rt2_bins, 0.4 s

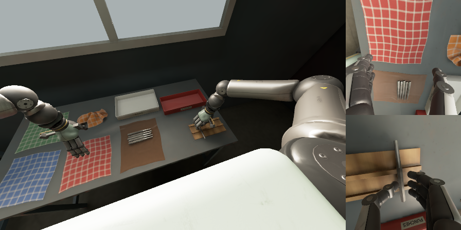R 451 -322 870, 0 20 -98, 2 98 20, 18, tips 0 -19 145, 23 18 146, 0 17 147, -23 18 147. L 498 339 986, 1 0 -100, 100 0 1, 126, tips 0 76 145, 23 -74 147, 0 -74 147, -23 -74 147. Base. Head -18 54. Camera 125 -23 1544, 56 -18 -81, -31 -95 0

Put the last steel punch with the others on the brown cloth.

0 128 127 121 128 127 132 218 128 128 128 128 128 128 128 128 128 128 128 128 128 128 128 128 128 128 0 128 128 128 128 128 128 128 128 128 128 128 128 128 128 128 128 128
